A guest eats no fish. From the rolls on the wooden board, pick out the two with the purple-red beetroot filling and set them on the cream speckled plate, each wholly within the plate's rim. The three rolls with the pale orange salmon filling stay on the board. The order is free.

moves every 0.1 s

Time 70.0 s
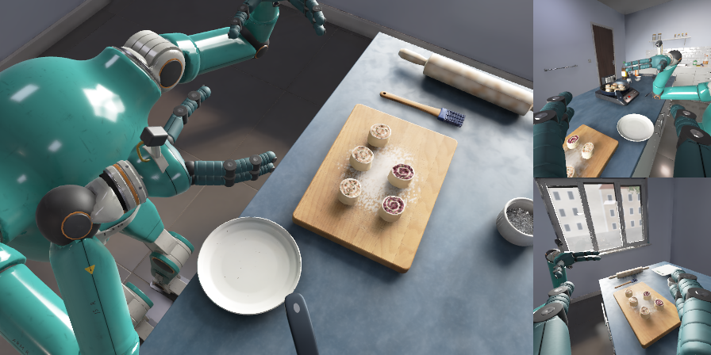C557 R487620350578507562562509422126t500425646i512574647m488574647e441681277 L504625410502508400401510499126t500575645i512426647m488426647e491692484

Lt500499500i500501500m500501500
L504503499t500491500i500509500m500509500
L511509497t500488500i500512500m500512500
L521516495t500489500i500511500m500511500
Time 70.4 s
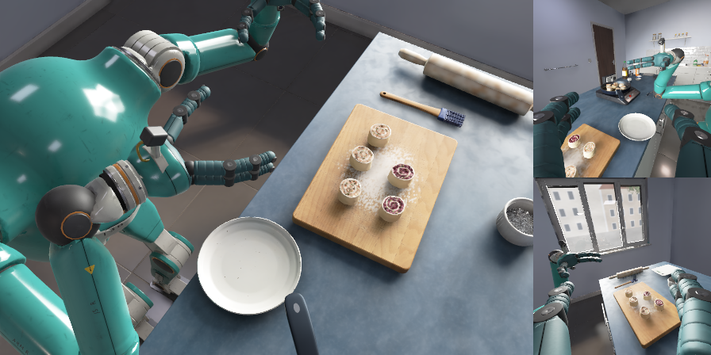C557 R487620350578507562562509422126t500425646i512574647m488574647e441681277 L508628409501508400401510499112t500565646i512436647m488436647e491694483

L529522493t500492500i500511500m500511500
L534527491t500493500i500511500m500511500
L538530490t500494500i500511500m500511500
L540532490501499500500t500494500i500511500m500511500
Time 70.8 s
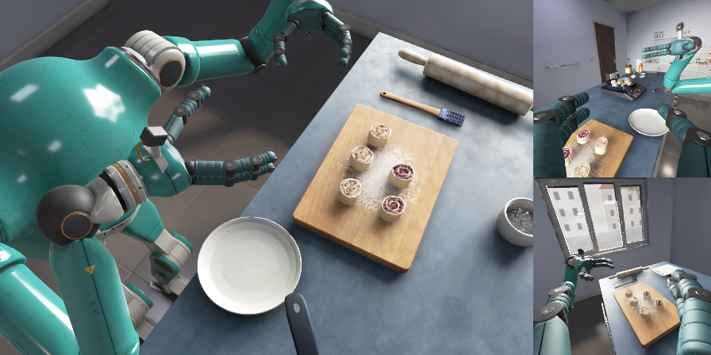C557 R487620350578507562562509422126t500425646i512574647m488574647e441681277 L523640405501507400401510500090t500556646i512449647m488449647e491700479

L541533489502498500500t500494500i500511500m500511500
L538531489506496501500t500493500i500510500m500510500
L534528490512493503500t500492500i500504500m500504500
L529522492515491504500t500491500i500503500m500503500
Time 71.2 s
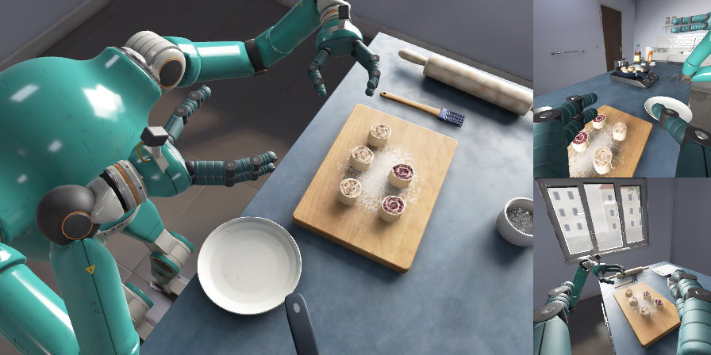C557 R487620350578507562562509422126t500425646i512574647m488574647e441681277 L539653400507520402401508494072t500548646i512459647m488459647e493701477

L525520493516490504500t500495500i500501500m500501500
L522518493516489504500t500497499i500507499m500507499
L520517493515490504500i500501500m500501500
L520516492515491503500t500496500i500503500m500503500
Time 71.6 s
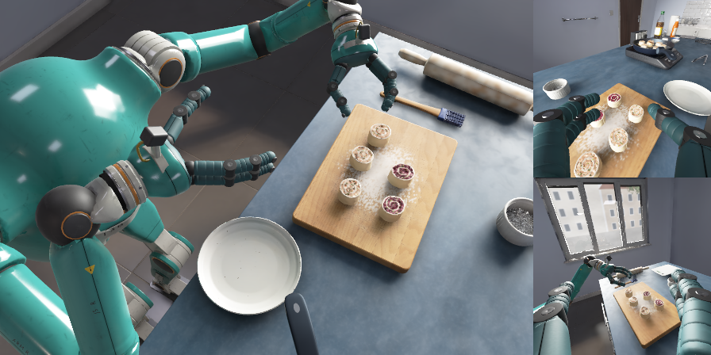C557 R487620350578507562562509422126t500425646i512574647m488574647e441681277 L549662397519542411402505481064t500543645i512462647m488462647e496690481

L520516492516490503500t500497500i500498500m500498500
L519517492516490504500
L519518492515490504500
L519518491514491503500
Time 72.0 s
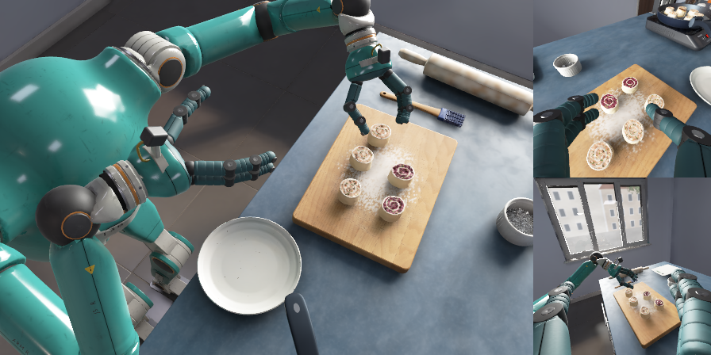C557 R487620350578507562562509422126t500425646i512574647m488574647e441681277 L558670393528563427405506468063t500541645i512461647m488461647e500677482

L520519490514491503500
L519519490513492503500
L516518491511493502500
L512516492508495501500
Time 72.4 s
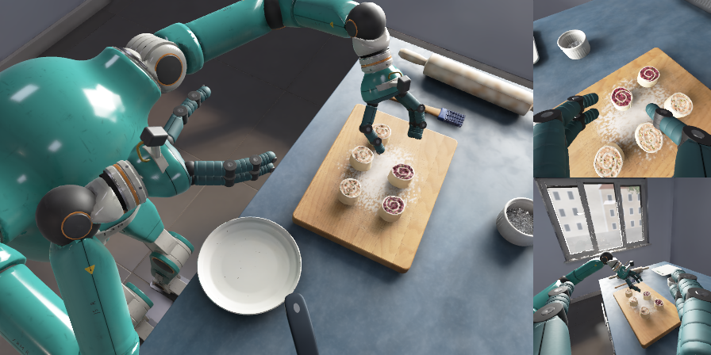C557 R487620350578507562562509422126t500425646i512574647m488574647e441681277 L566678389533576444409509459063t500541645i512461647m488461647e506664478

L508513493505497501500
L504508495
L501504498501499500500
hold
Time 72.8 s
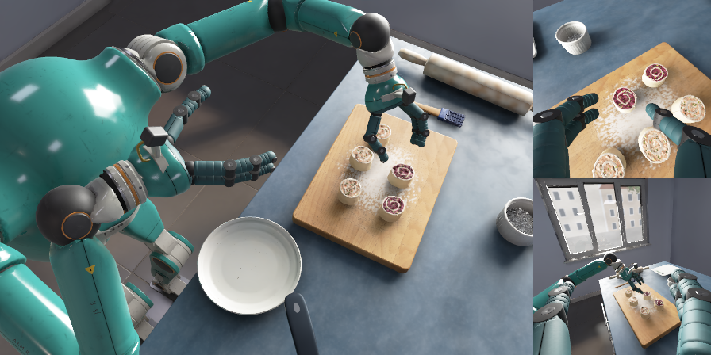C557 R487620350578507562562509422126t500425646i512574647m488574647e441681277 L567682388533578447410510457063t500541645i512461647m488461647e508664475

hold
L500500499
L503503494
L506507489500501500500
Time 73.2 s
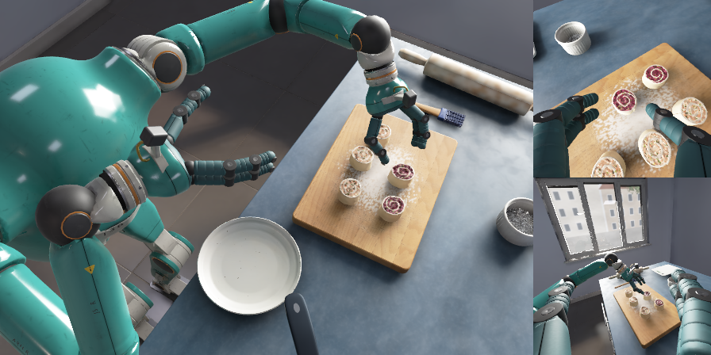C557 R487620350578507562562509422126t500425646i512574647m488574647e441681277 L568682386533578447410510458063t500541645i512461647m488461647e509664474

L507514488
L507521489
L505522492
L503519495
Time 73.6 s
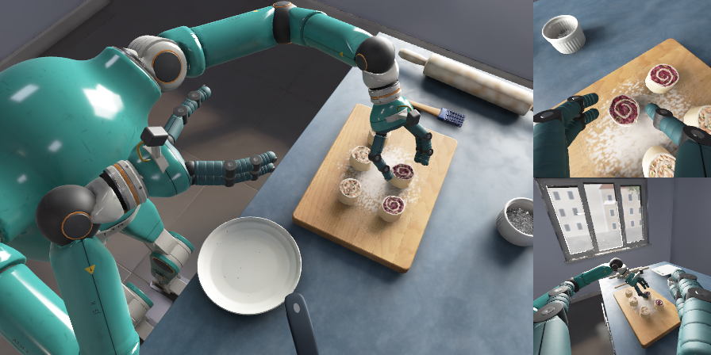C557 R487620350578507562562509422126t500425646i512574647m488574647e441681277 L571691382533578447410510458063t500541645i512461647m488461647e511669471

L501514498
L501509499
L500505499
hold
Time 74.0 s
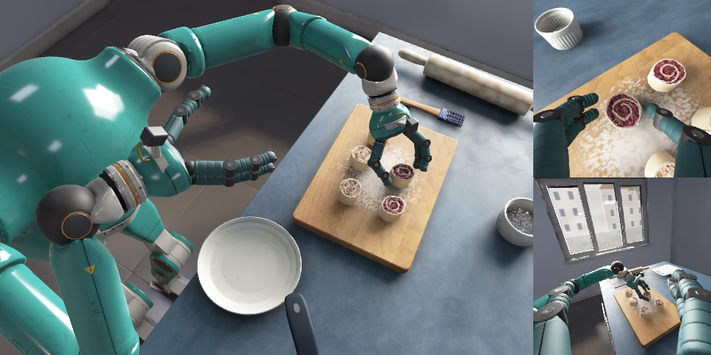C557 R487620350578507562562509422126t500425646i512574647m488574647e441681277 L571694381533578447410510458063t500541645i512461647m488461647e511671470

hold
hold
L500503500t500492500i500508500m500508500
L500505500t500488500i500512500m500512500
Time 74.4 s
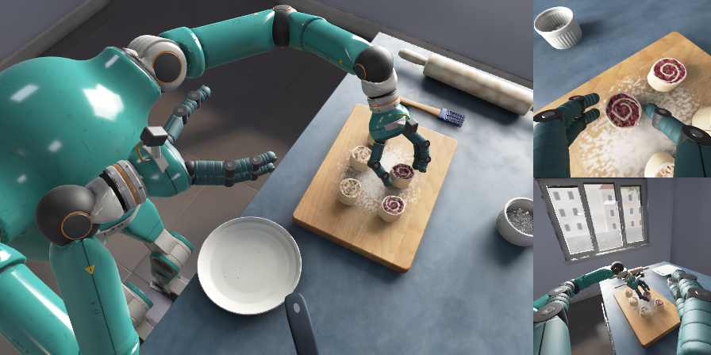C557 R487620350578507562562509422126t500425646i512574647m488574647e441681277 L571695381533578447410510458056t500537645i512464647m488464647e511671470

L500504500t500488500i500512500m500512500
Lt500498500i500502500m500502500
Lt500494499i500504499m500505499
Lt500492498i500505499m500506499
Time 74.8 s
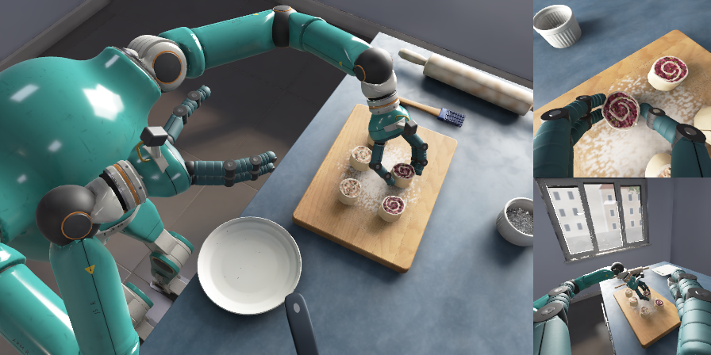C557 R487620350578507562562509422126t500425646i512574647m488574647e441681277 L571696381533578447410510458042t500530645i512472646m488470646e511672471

hold
Li500505499m500506499
Lt500495499m500506499
L499499500t500495499
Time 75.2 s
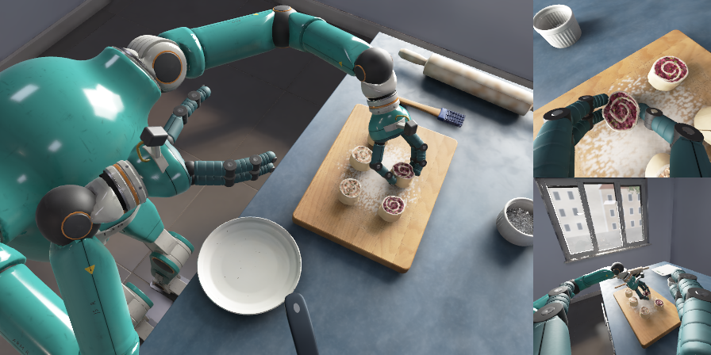C557 R487620350578507562562509422126t500425646i512574647m488574647e441681277 L571696381533578447410510458036t500527645i512475646m488473646e511672471

L498493500
L496485498t500495499i500503500
L489478493i500503500m500505499
L480476487t500495499i500503500
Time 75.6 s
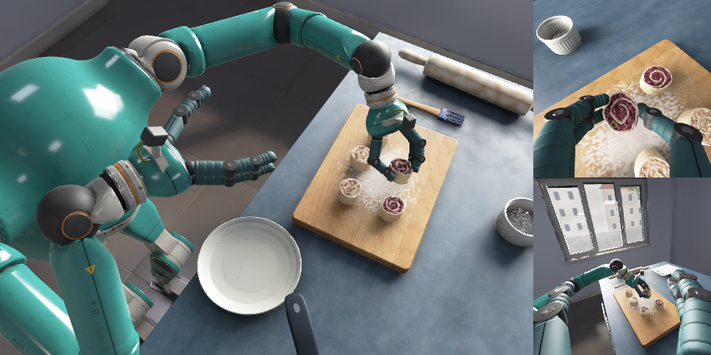C557 R487620350578507562562509422126t500425646i512574647m488574647e441681277 L567689379533578447410510458035t500526645i512475646m488473646e511669470

L470479481500502501500t500495499m500506499
L463486476500503501500i500503499
L459492474500505500500
L459497473500508500500m500505499
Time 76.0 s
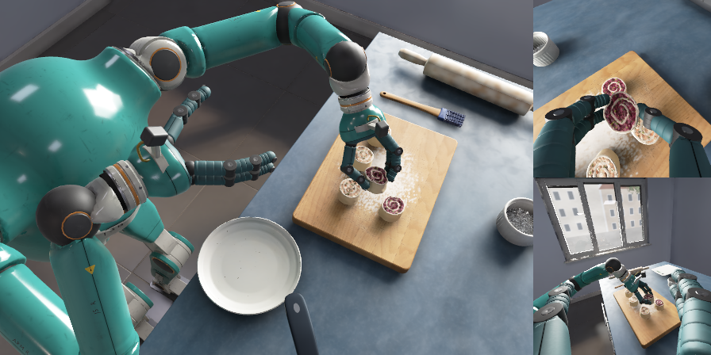C557 R487620350578507562562509422126t500425646i512574647m488574647e441681277 L551683369530578445407510464033t500525645i512476646m488474646e514667467

L459499474500510501500t500496499i500502500
L458500474500511501500m500504499
L459501474501512500500
L459502473501512500500t500497500
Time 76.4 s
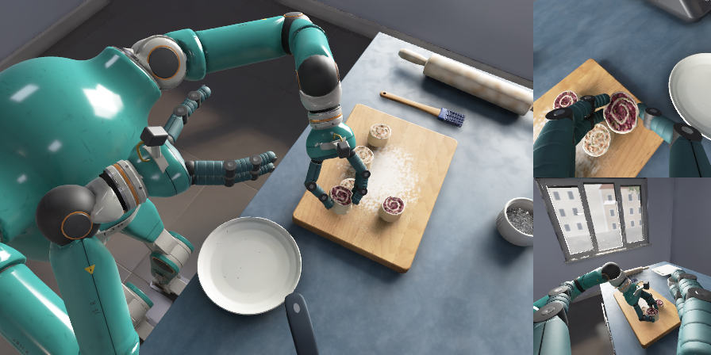C557 R487620350578507562562509422126t500425646i512574647m488574647e441681277 L533684358520579442403510480033t500525645i512476646m488474646e517669460

L459502473500513501500i500501500
L459502473500513501500m500503500
L459503474501512501500
L459504474501512500500t500497500
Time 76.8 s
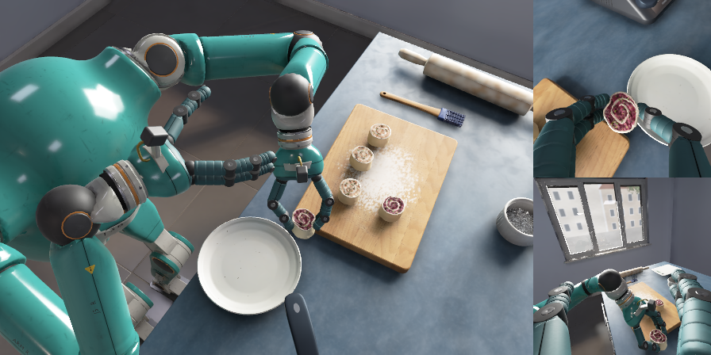C557 R487620350578507562562509422126t500425646i512574647m488574647e441681277 L514685346509580440400509498035t500526645i512476646m488473647e521672448

L459505474500511500500t500498500i500501500
L459505474500510500500m500503499
L461507475501508501500
L463509476501507501500t500498499i500501500
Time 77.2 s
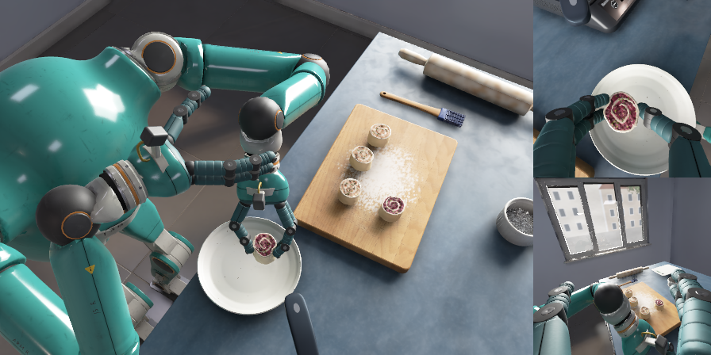C557 R487620350578507562562509422126t500425646i512574647m488574647e441681277 L496688335500580440401509512036t500527646i512475647m488473647e524675432

L468511480500504500500
L476511485
L484511491i500501500
L492510495
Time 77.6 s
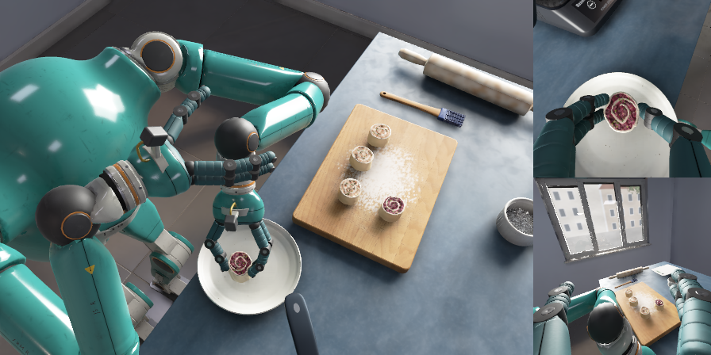C557 R487620350578507562562509422126t500425646i512574647m488574647e441681277 L487693330499580440401509514036t500527646i512475647m488473647e523678421

L497507498t500496499m500504499
hold
hold
hold
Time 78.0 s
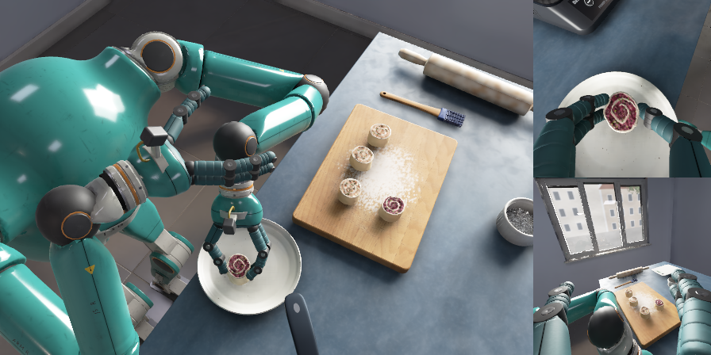C557 R487620350578507562562509422126t500425646i512574647m488574647e441681277 L486694329499580440401509514036t500527645i512475647m488473647e523679421

L499505500
L498510500
L498512500
L500511500
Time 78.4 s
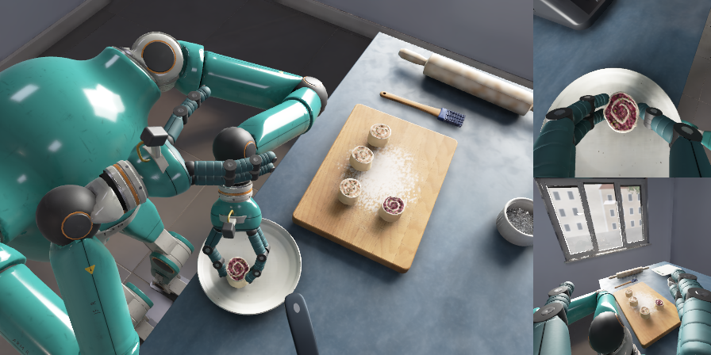C557 R487620350578507562562509422126t500425646i512574647m488574647e441681277 L486698329499580440401509514036t500527645i512475647m488473647e522681422

L500509500
L500505500
hold
hold
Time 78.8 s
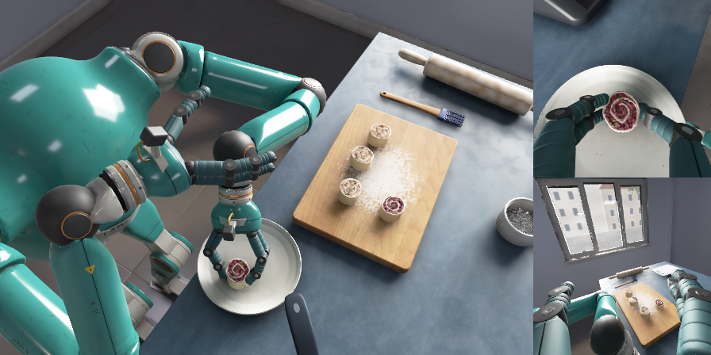C557 R487620350578507562562509422126t500425646i512574647m488574647e441681277 L486700329499580440401509514036t500527645i512475647m488473647e522683422

hold
Lt500498500m500502500
Lt500502500i500497500m500498500
Lt500507500i500493500m500494500
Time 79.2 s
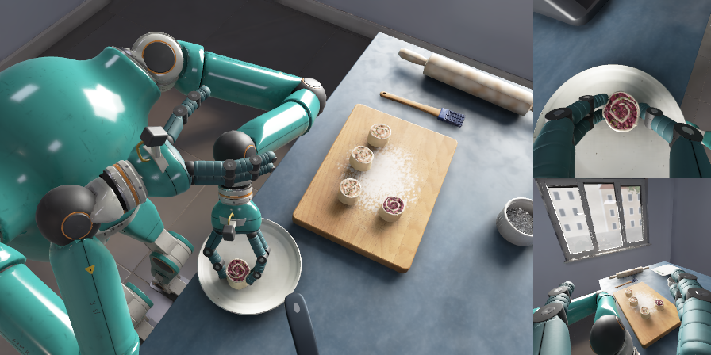C557 R487620350578507562562509422126t500425646i512574647m488574647e441681277 L486700329499580440401509514039t500529646i512473647m488472647e522683422

Lt500507500i500492500m500494500
Lt500506500i500493500m500495500
Lt500503500i500496500
Lt500501500
